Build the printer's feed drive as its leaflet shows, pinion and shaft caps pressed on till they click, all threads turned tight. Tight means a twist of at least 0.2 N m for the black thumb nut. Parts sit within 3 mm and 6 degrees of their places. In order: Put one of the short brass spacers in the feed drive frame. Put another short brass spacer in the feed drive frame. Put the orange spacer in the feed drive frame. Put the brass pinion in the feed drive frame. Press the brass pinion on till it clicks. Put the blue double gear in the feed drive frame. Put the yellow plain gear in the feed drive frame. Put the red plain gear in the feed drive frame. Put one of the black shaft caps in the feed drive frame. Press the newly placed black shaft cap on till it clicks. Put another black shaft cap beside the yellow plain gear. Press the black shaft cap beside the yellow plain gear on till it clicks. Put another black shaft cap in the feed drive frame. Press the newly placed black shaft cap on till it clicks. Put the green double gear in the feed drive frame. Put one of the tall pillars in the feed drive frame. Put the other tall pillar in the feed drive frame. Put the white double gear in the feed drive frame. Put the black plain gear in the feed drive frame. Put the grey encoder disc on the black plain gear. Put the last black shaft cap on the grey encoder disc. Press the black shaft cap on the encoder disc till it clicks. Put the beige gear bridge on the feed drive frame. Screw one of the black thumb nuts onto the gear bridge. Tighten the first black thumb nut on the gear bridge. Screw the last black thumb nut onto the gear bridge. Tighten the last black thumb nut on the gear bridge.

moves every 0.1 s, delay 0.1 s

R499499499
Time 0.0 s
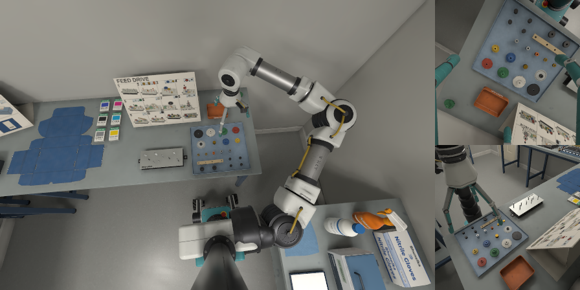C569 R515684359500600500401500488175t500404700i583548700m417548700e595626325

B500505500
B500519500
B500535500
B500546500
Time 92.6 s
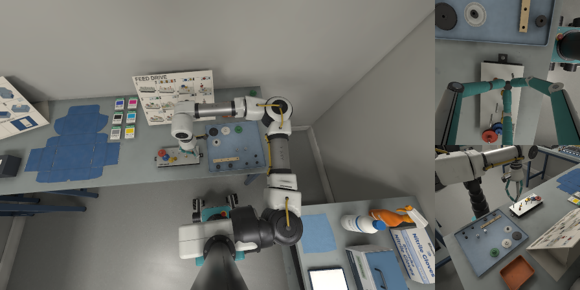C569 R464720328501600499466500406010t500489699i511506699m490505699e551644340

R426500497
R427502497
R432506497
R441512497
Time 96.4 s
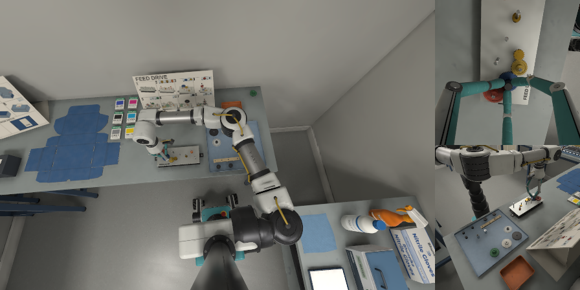C569 R430732327500600500466500406015t500487699i513507699m488506699e518651335

R499491499t500495500i503502500m496503500
R499491499
Rt500497501m498502500
R500496499i501501500
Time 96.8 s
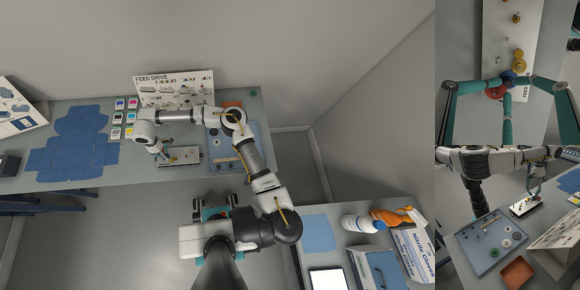C569 R430729327500600500466500406024t500482699i516509699m484509699e518650335

hold
Rt500499500
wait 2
Rt500505500i496497500m504498500
hold
Rt500505500i496497500m504498500
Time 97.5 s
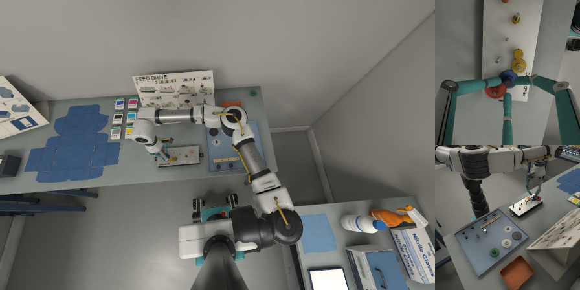C569 R430729327500600500466500406021t500483700i515508699m486508699e518650335

Rt500505500i496498500m504498500
Rt500505500i496498500m504498500
Rt500505500i496498500m504497500
Rt500505500i496498500m504497500
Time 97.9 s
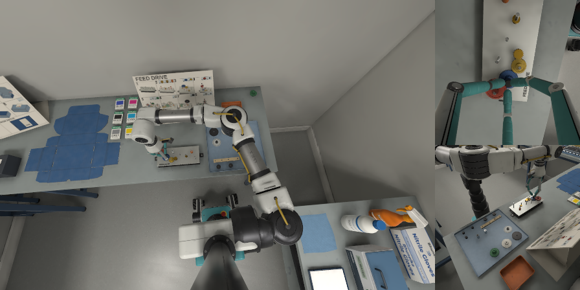C569 R430729327500600500466500406009t500490700i510506699m491506699e518650335

Rt500505500i496498500m504497500
Rt500505500i496498500m504498500
Ri496497500m504498500
R499500499t500503499i496498499m504498499
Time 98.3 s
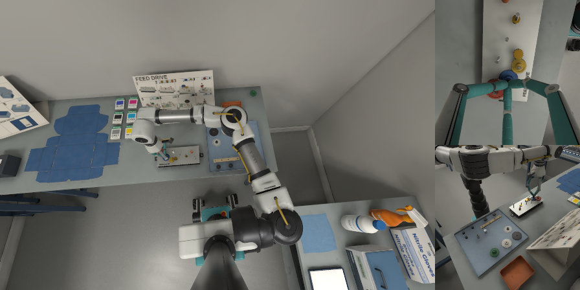C569 R430729327500600500466500406000t500495700i506504700m494504700e518650335

R500502498t500506498i493496497m507496497
R500504498
R500506498t500506498
R500507499
R500509499t500509497i490494496m510494496
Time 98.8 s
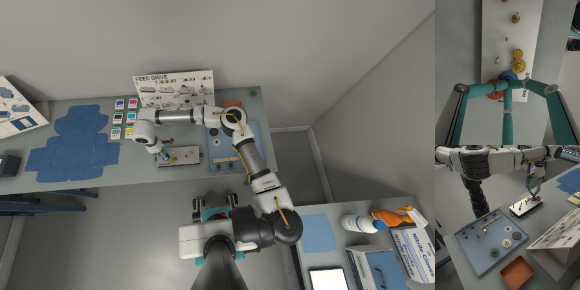C569 R430730327500600500466500406000t500495700i505503700m495503700e518650335

R500512499
R500514499
R499516499
R499518499
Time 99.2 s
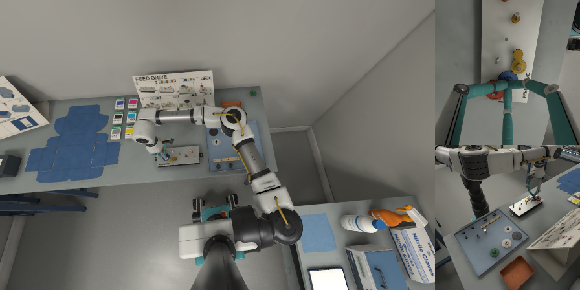C569 R429731328500600500466500406000t500495700i505503699m495503699e517651335

R499519499i491494497
hold
R499516499
R499510499
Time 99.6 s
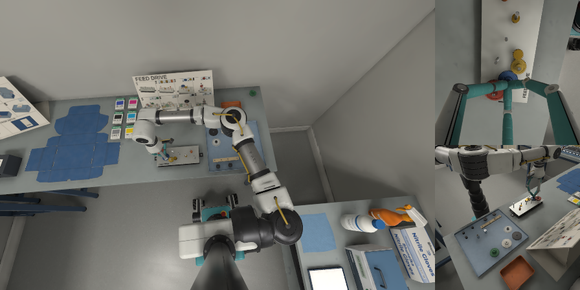C569 R428731328499600500466500406000t500495699i505503699m495503699e516651336

R499504499
R499498499
R499495499
hold
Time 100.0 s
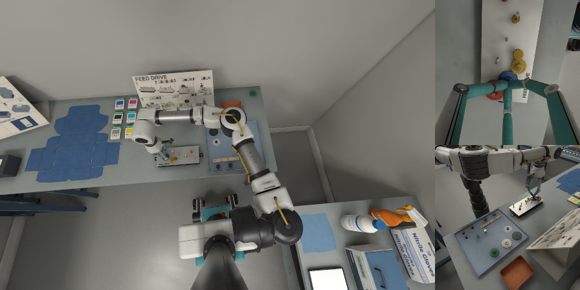C569 R429730327500600500466500406000t500495700i505503699m495503699e517651335

R500496498
Rt500509496i489493495m511493495
Rt500510496i488492495m512492495
Rt500511496i487492494m514491494
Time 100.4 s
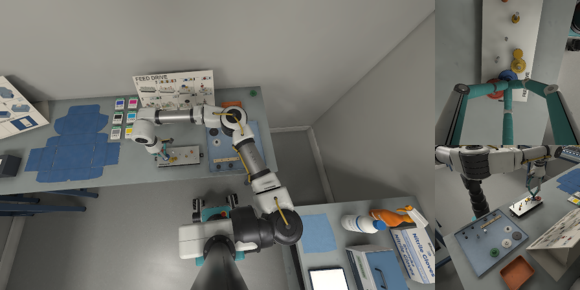C569 R430729327500600500466500406000t500496700i505504700m495504700e518650335

R499498499t500511496i486491494
R500491499t500505497i492495496m508495496
R503483499t500493499i504501499m496501499
R516479498t500485500i512506500m488506500
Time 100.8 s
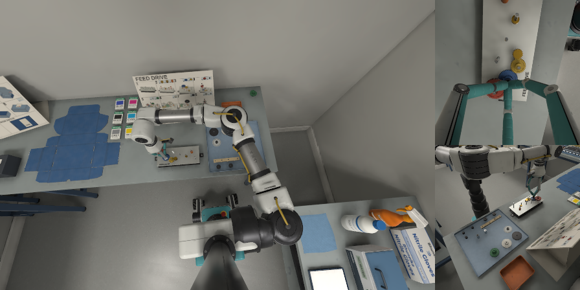C569 R430727327500600500466500406000t500494699i505503699m495503699e519649335

R533480497500498500500t500486501
R550485496500496500500m491505501
R562490495500495500500i503502500m497502500
R567495494500493500500
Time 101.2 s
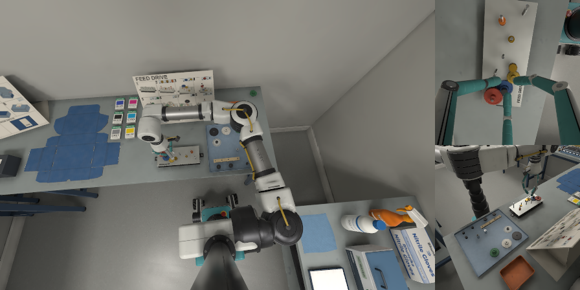C569 R444722326500600500469500405026t500480700i517509700m483510700e532645338

R569497494500492500500
R570498494500491499500
R570499494500491499500
R569499494499490499500
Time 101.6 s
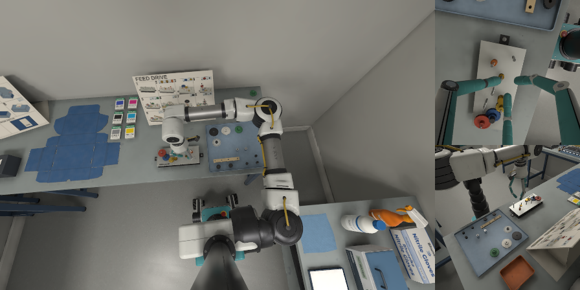C569 R466721325499600501478501402027t500480700i517510699m483510699e554645341

R569500494499490499500
R569500494499490499500
R569500494500490499500
R569499494500490499500
